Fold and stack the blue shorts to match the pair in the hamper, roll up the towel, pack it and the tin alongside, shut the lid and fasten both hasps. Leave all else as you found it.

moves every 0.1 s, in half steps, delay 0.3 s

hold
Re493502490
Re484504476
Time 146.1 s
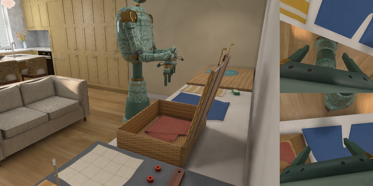C517 R553599644501600500536499593110e493546687 L576598731501600500464500407110e530546787

Re480504469
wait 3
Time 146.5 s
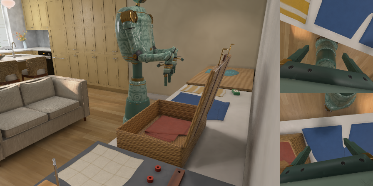C517 R553599644501600500536500593110e492546685 L576598731500600500464500407110e530546787

B500501499
B503505491
B507513479
B511522466
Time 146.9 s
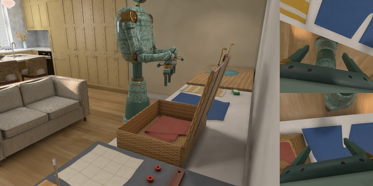C517 R553599644501600500536499593110e490547682 L576598731500600500464500407110e530546787

B515529454
B520535444
B523541435
B526545427
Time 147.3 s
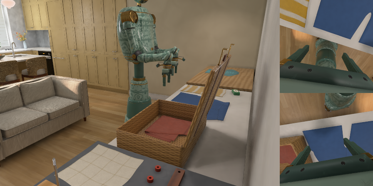C517 R550599645501600500543499590110e491547686 L580598730501600500457500410110e536546789

B527547423
B528548422
B528549422
B527546426
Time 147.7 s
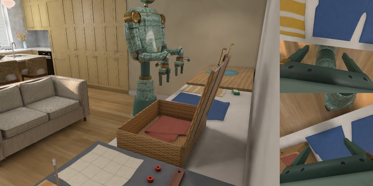C517 R546599647501600500560499580110e495547699 L592598725501600500441500420110e559546791

B525543430
B521538439
L496498499 B518533448
B513525461
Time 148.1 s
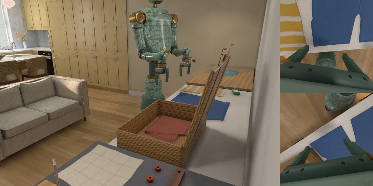C517 R542599651501600500576499565110e503547712 L603598716500600500424500435110e586546788

B509517473
B504509486
hold
hold
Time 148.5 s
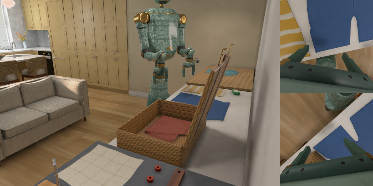C517 R539599653501600500584500554110e510547720 L609598710500600500416500446110e604546783

R498498502
hold
hold
hold
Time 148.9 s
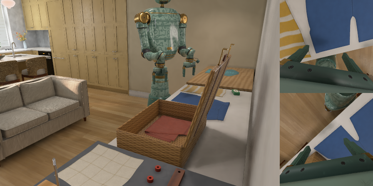C517 R538599654501600500585499552110e512547722 L609598709500600500415500447110e606546782

hold
hold
R500510500e500510500 L500510500e500510500
R500526500e500526500 L500526500e500526500
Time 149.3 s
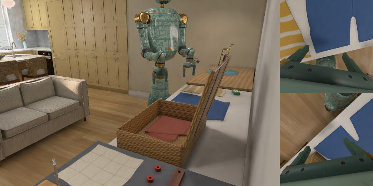C517 R538599654501600500585499553110e511547722 L609598709500600500415500447110e606546782

R500540502e500540500 L500540502e500540500
R500550500e504544502 L500550500e502544500
R500552500e504542500 L500552500e504544500
R500546500e502542500 L500546500e502542500
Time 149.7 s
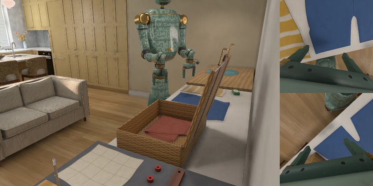C517 R538603654501600500585499553110e512549722 L609601709500600500415500447110e606549782

R500540502e500542500 L500540500e500542500
R500540500e500542500 L500540500e500542500
R500542500e500542500 L500542502e500542500
R500540500e500542500 L500540502e500542500
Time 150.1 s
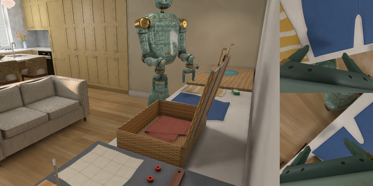C517 R538613654501600500585499553110e512558722 L609612709500600500415500447110e607558782

R500536500e500542500 L500538500e500542500
R500534502e498544500 L500534500e498542500
R500526500e494544497 L500526500e494542499
R500512500
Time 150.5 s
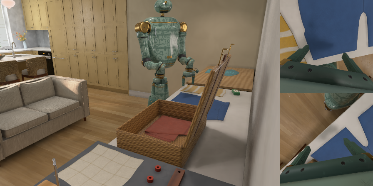C517 R538622654501600500585499553110e512567722 L609621709500600500415500447110e607567782

hold
R500500500
hold
hold
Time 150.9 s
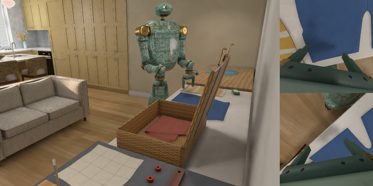C517 R538626654501600500585499553110e511575722 L609625709500600499415500447110e606575782

hold
R500498502e496508500 Le498506500
Re494516497 Le494516499
Re493524495 Le490522497
R500500500e493524493 Le488522497
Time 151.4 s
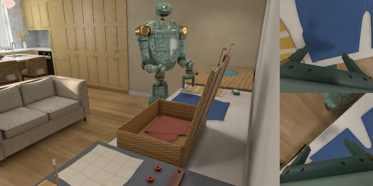C517 R538626654501600500585499553110e512574722 L609625709500600500415500447110e606574782

R500502500e495516495 L500500500
R500500500
hold
L500500500
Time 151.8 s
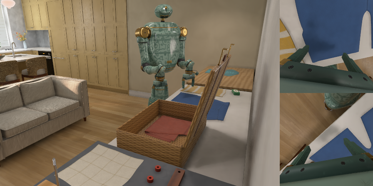C517 R538626654501600500585499553110e510579721 L609625709500600500415500447110e605578781

hold
hold
R517492508500494500500 L511494493498500500500
R534482518500488500495 L522488484496500498495
R546474523500484500500 L531484479494500497500
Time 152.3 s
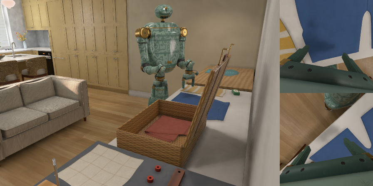C517 R538626654501600500585499553110e510579721 L609625709500600500415500447110e604579781

R551472528500482500496e504500496 L535482476494500497496
R557470531500480500500e503500494 L539480472495500495500
R560468535500478500496e507498493 L542478471495500495496
R564466540502478500500e509496491 L546476469493500495500
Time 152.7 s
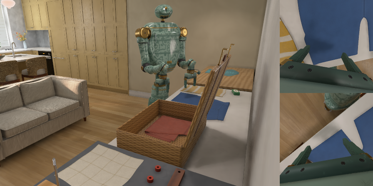C517 R546622658501600500580500560101e511579721 L614623706502600497415500447100e606579779

R566466542502476500495e512496487 L548474467493500495496
R567466546502474500500e512496485 L550474468491500495500
R569466550500474500495e514496484 L553472464491500495495
R566466554500472498500e514494482 L555472464491500495500
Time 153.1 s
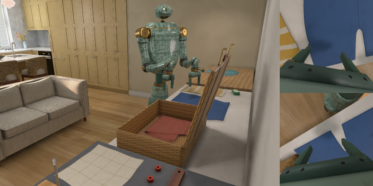C517 R559615666500600500570500572092e512579720 L623618699505600492415500447092e611577775

R566466558502472498495 L555472462491500495495
R563466562502472500500 L555470462491500495500
R561466565502470500495 L557470460491500495495
R559468567502470498500e519484460 L557470462491500495500
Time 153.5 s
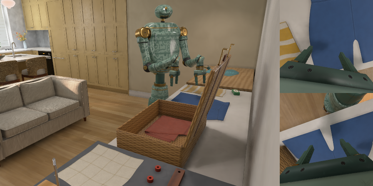C517 R572608676500600499554500584082e515578716 L635612692509599486415500447082e618575770

R554470569502470498495e518478450 L557468462491502493495
R546472572500472500500e522476452 L555468462491502493500
R542474573502472500496e530476465 L555470462491500495496
R538476575502472500500e533478476 L555472464491500495500
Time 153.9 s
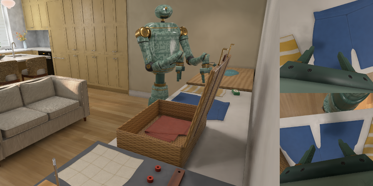C517 R585602691500600500535500594072e520575710 L647606684512597480415500447072e626571765

R534476574502472498496e536480484 L555470464491500495496
R532478574502474498500e539482494 L550472466491500495500
R532480574502474500496e544484503 L548472465491500495496
R530482570502476500500e543486511 L544476469493500495500
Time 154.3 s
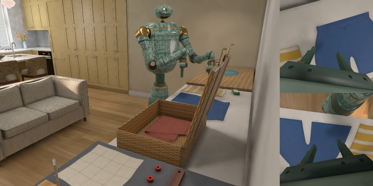C517 R593597706500600499515501599064e526570702 L659600676516595474415500448064e633565760

R528484568502478498500e540488517 L544476471493500495497
R525486563502480498500 L539478474493500495500
R523488559500480500495 L535480476493500495500
R520490553500482500500 L531482479494500497500
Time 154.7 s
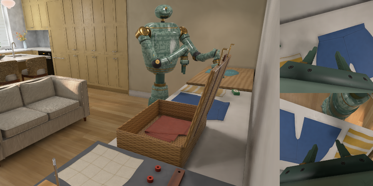C517 R600593721500600499496501600060e534566702 L669595669519593469415500448057e639559755

R517490544500486500500 L526484481494500497500
R511494527502492498500 L515490490
L504494496498500498497
L500498500
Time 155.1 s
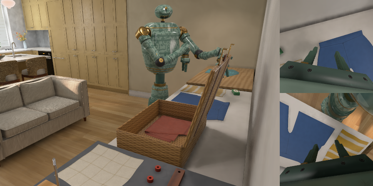C517 R604591733500600499483501598055e542564706 L676591664521591465415500448057e642554752

R498500500500500500500 L498500500500500500500
L500500502
hold
hold
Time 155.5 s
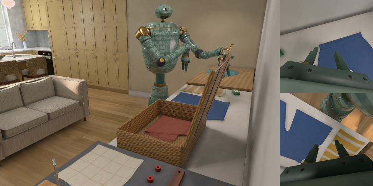C517 R605590735500600500480500598055e544564709 L678590663522590464415500448054e643552751

hold
R500502500 L498502500
R500510500e502510498 L500512500e498512498
R500522500e503522494 L500524500e494528497
R500534500e503536492 L498536500e493544495
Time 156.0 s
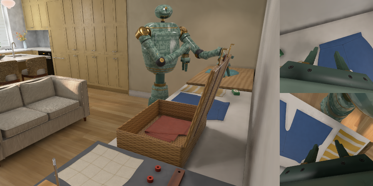C517 R605590735500600500480500598055e543564709 L678590663522591464415500448054e643552751

R500544500e502544496 L498544500e493550495
R500552500e498550504 L500554500e492554497
R498552500e498550502 L500552500500500500500e492552497
R498546502e502546496 L500546500e495550495
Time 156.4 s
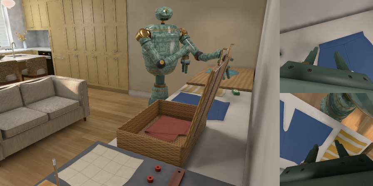C517 R605596735500600500480500598055e544568708 L678596663522591464414500448054e642558750

R500540502e505542493 L500542500e496550496
R500542500e505542493 L498542500e496550498
R500540500e505540491 L498540502e496550498
R500540500e505542493 L500540502e496550496
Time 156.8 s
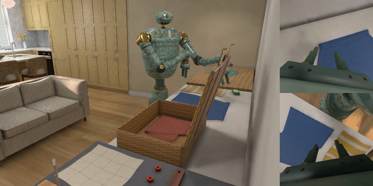C517 R605607735500600500480500598055e543579708 L678607663522591464414500448054e641569750

R500538502e507540491 L500538500e496550496
R500540502e505542491 L500540500e496550496
R500540500e505542491 L500540500e496550496
R498540500e505542489 L500540500e495550493
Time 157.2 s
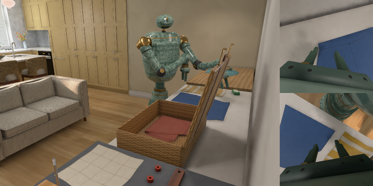C517 R605616735500600500480500598055e544587706 L678616663522591464414500448054e640579749

R498540500e505542489 L498540500e495552493
R500540500e507542489 L498540500e493552493
R500542500e507542491 L500540502e493552493
R500540502e507542489 L500540502e491552493
